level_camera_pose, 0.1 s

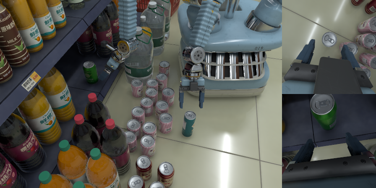R -203 741 890, -58 80 17, 29 0 96, 88. L 197 768 675, -1 88 -47, -100 0 2, 76. Camera 950, -2 71 70, 100 3 0
R449685472442580517529500596088 L549692419499588453400500502076

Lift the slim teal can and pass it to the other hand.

R450685471441579517527500596082 L549693418499589455400500502076
